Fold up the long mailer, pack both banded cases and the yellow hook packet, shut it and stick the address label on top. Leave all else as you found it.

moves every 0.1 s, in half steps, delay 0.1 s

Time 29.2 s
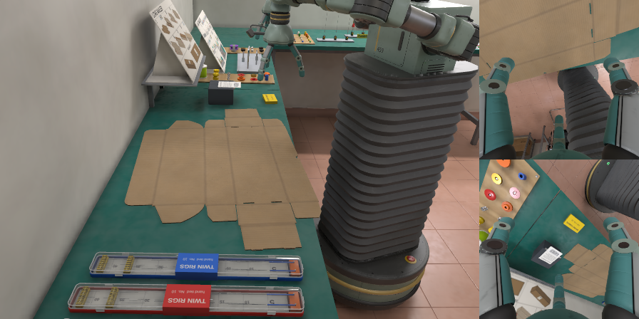C530 R535593681498600492519492402142t500418647i571541647m429541647e601515706 L529592545500600500468500595142t500582647i571459647m429459647e581532497

R509586495481516498500e502626555
R500592474480514499500e487638546
R492594453481510498500e473644535
R481592431483506499500e458644521
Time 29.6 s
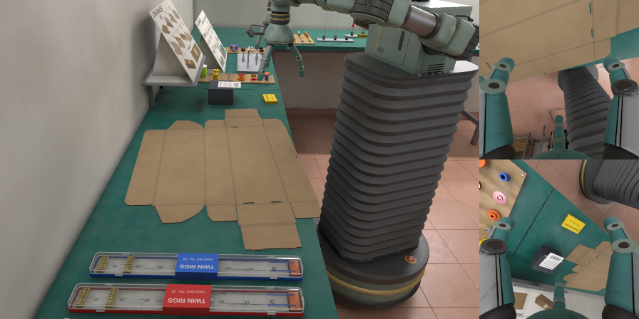C530 R536606681497598482511482402142t500418647i571541647m429541647e603533715 L529592545500600500468500595142t500582647i571459647m429459647e581532497

R472584409484500500500e439644506
R463574389486496502500
R455560373489492504500
R451546362492488507500e398612458
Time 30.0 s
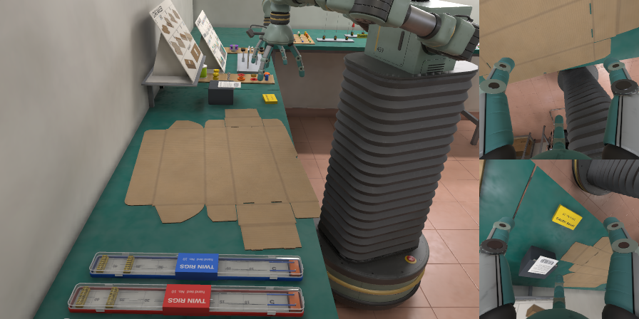C530 R531620668497596473510474404142t500418647i571541647m429541647e596553718 L529592545500600500468500595142t500582647i571459647m429459647e581532497

R447530354495486509500e394594444
R448514349499484512500e388572432
R448498347500482516500e386554422
R452486355504482518500e391534419
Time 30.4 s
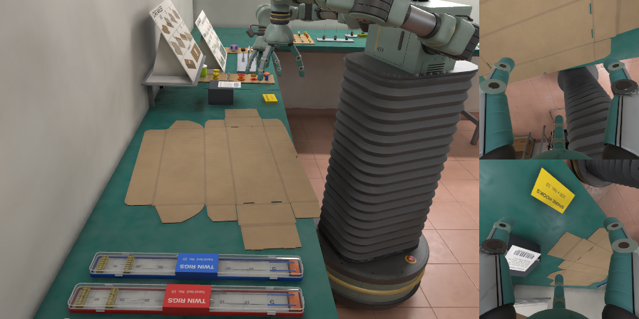C530 R523625646496595471518472406142t500418647i571541647m429541647e581569711 L529592545500600500468500595142t500582647i571459647m429459647e581532497

R457474364505484519500e403516423
R463468376507484521500e412502425
R469464391508486519500e420494427
R475464406506488518500e432488434
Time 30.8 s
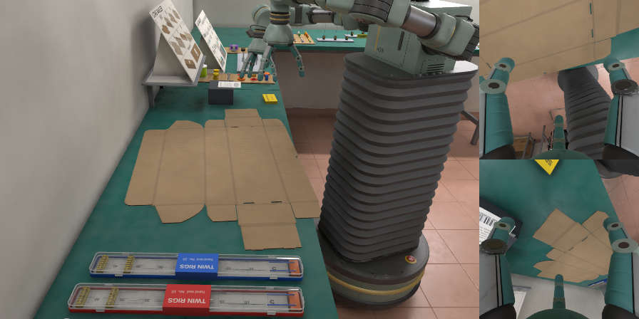C530 R516622626489596472528476407142t500418647i571541647m429541647e566573700 L529592545500600500468500595142t500582647i571459647m429459647e581532497

R480468423506490515500e445486444
R487472439506492512500
R491478457
R495484473502496507500
